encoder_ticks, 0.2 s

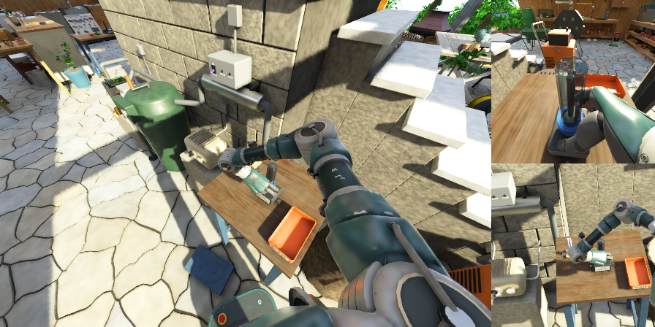R joints 80 27 -118 77 -94 107 46, 485 -256 81, 17 -55 -82, -95 -31 2, 73, tips 15 2 125, 23 91 126, 6 91 126, -10 40 66, -22 40 59. Torso joints 769. Base. Camera 129 -28 688, 63 -21 -75, -32 -95 0
2961,2356,711,2920,979,3262,2573,73,15,2,125,23,91,126,6,91,126,-10,40,66,-22,40,59,769,0,0,2048

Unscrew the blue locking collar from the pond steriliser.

2951,2326,718,2760,1126,3270,2638,74,15,3,125,24,92,126,6,92,126,-10,40,66,-22,40,59,768,0,0,2048
